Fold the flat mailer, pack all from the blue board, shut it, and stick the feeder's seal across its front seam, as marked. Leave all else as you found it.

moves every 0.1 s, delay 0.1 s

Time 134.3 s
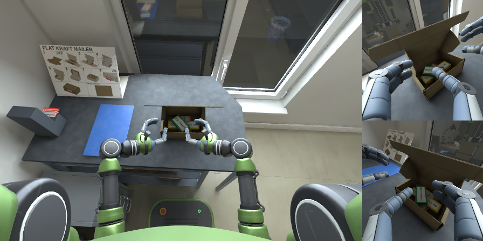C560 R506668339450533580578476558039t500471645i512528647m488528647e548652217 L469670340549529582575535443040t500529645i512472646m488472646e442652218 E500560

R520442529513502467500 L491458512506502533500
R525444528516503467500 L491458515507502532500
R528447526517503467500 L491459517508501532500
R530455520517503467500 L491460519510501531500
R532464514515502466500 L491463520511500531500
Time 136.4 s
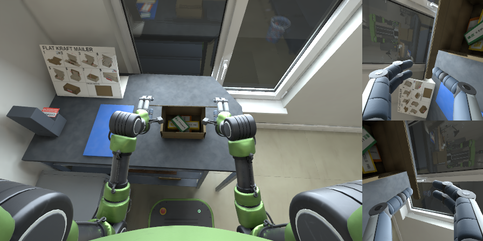C560 R532653353494540591508409541039t500471645i512528647m488528647e550655233 L460654355513540591505591459040t500529645i512472646m488472646e436656237 E500560

R501521505497499499500 L501521504497500501500i500502500m500502500
R500518493i500497500 L500518493i500503500m500503500
R500518480499499499500i500499500m500499500 L499518480499501501500t500496500i500504500m500504500
R499521472500499498500t500504499i500497499m500497499 L499521472500501502500t500498500i500501500m500501500
R499523471t500505500i500495500m500495500 L499523471t500495498i500504499m500503499
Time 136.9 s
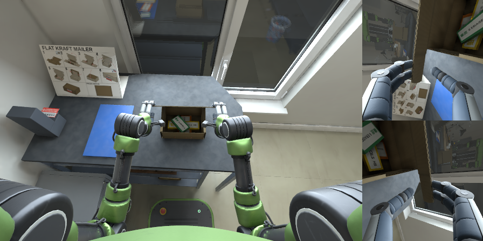C560 R532662352493544590507410544034t500474645i512525647m488525646e550655232 L460662354513544589504589455032t500525645i512475646m488476646e436655236 E500560

R499525473500499498500 L500525473500501502500t500495498m500503499
R499525477500499498500t500503501i500499501m500496501 L500525477500501502500t500494498i500505499m500504499
R499525480500499498500t500504500i500502500m500496500 L500525480500501502500t500498500i500502500m500501500
R500523483t500505500m500495500 L499523482t500498500i500503500m500502500
R500521485500499498500t500505500m500494500 L500521485500501502500t500501500i500501499m500500501
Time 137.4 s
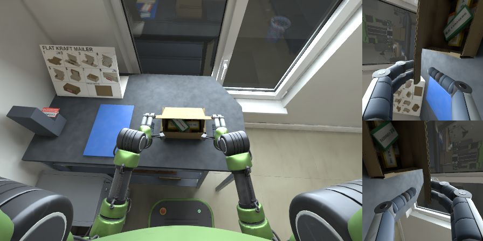C560 R532671343493544590504410544024t500480645i512523647m488520647e553653220 L460672346513544589501590456024t500519644i512478646m488479645e432654224 E500560

R500516488t500505500m500500499 L500517488t500499500i500503499m500501500
R500513491t500505500m500501500 L500513491t500501500i500501500m500499500
R500509494t500505500m500502500 L499509494t500499500i500502500m500501500
R500506496t500505500 L500506496t500498499i500503499m500501499
Rt500505500 Lt500495499i500506499m500505499
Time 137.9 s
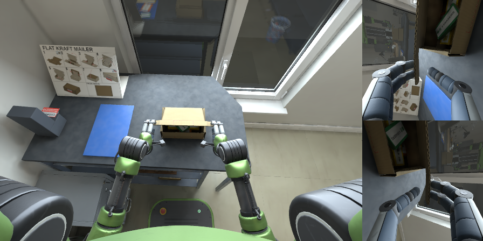C560 R532677339493544590502410544016t500488645i512524647m488519647e555651214 L460677342513544589499590456023t500519644i512478646m488479646e430652218 E500560

Rt500505500 L500501499i500506499
Rt500505500
Rt500502499i500497499m500496499 Lt500498500i500505499m500503500
Rt500505497i500493498m500493498 Lt500498500i500505499
Rt500507496i500491498m500491497 Lt500498500i500505499m500502500
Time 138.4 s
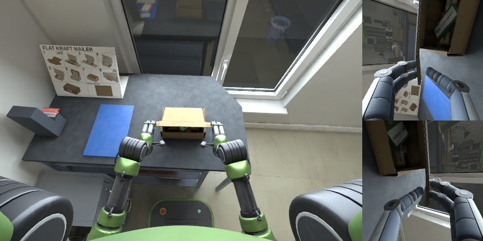C560 R532678339493544590502410544009t500494645i512523646m488518647e555651214 L460678341513544589499590456014t500514643i512482645m488484645e430652218 E500560

Rt500506497m500493498 Lt500498500i500505499m500502500
Lt500498500m500502500
Lt500498500i500505500m500502500
Rm500495499 Lt500498500m500502500
Lt500498500i500505499m500502500
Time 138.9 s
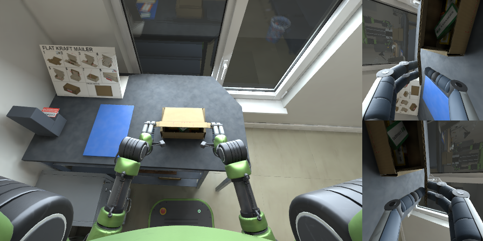C560 R532678339493544590502410544000t500498643i512516645m488514645e555651214 L460678342513544589499590456008t500511643i512485645m488487645e430652218 E500560

Lt500498500i500505499m500503500
Lt500498500i500505499
Rt500504499 Lt500498500i500506499m500502500
Lt500498500m500502500
Lt500498500i500506499m500502500
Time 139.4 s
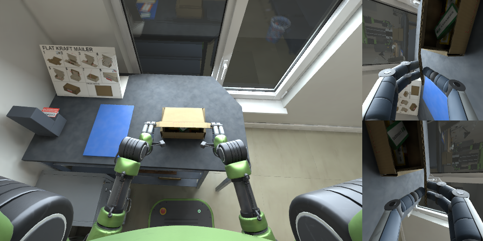C560 R532678339493544590502410544000t500498643i512516645m488513646e555651214 L460678342513544589499590456003t500508643i512487646m488490645e430652218 E500560

Rm500495498 Lt500498499m500502499
Ri500498500m500494498 Lt500497499i500506498m500502499
Lm500502499
Rt500505498 Li500507498m500502500
hold
hold
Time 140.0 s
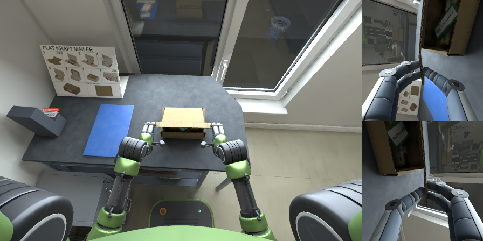C560 R532678339493544590502410544000t500498644i512516645m488513646e555651214 L460678342513544589499590456000t500507643i512488646m488491645e430652218 E500560

R499505497498503506500 L501504498497497492500
R498511494495506514500 L501509495494493483500
R496516492490511525500 L503514493489487473500
R494518491486516533500 L504516492485482465500t500497499m500502499
R491518492483521540500 L506517492481477460500m500503499
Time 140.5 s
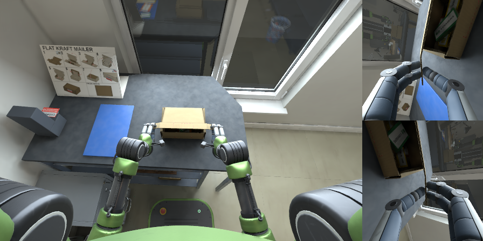C560 R531680338493547588514413547000t500498644i512516645m488513646e554651213 L460680341514547587514587452000t500507643i512489646m488491645e431652217 E500560

R490517493481525543500 L508517493478474457500
R488516495479530545500 L510517494476470456500
R487515496478533546500 L511517496475467456500i500504499
R485512498478535544500 L512515497475465457500t500496498
R485510500478535541500 L513513499475465460500
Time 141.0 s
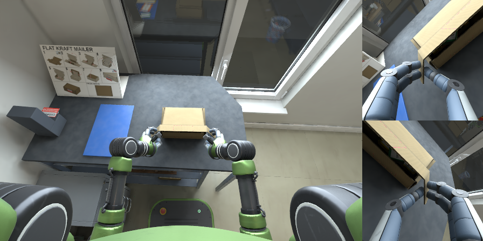C560 R528687335491562578571449549000t500498644i512516645m488514646e549651215 L463687338514562577571548448001t500508643i512489645m488491645e435652219 E500560

R486507502480532535500 L512509500478467466500
R488505503483528529500 L511507501481472473500
R491503503487521520500 L509505502486479481500
R494502502491514513500 L507504502491486487500
R496501502495508507500 L504502502495492493500
